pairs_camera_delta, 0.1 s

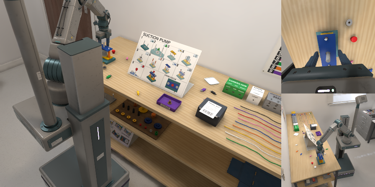R -267 -346 1448, -8 78 62, 59 -46 66, 65. Base. Camera 751, 7 -78 -62

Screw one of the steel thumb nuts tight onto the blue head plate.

position x=+1 y=-13 z=-10 rotation rx=-0.2 ry=-2.0 rz=-2.3 | base forward=+0 left=+0 turn_left=+0.0
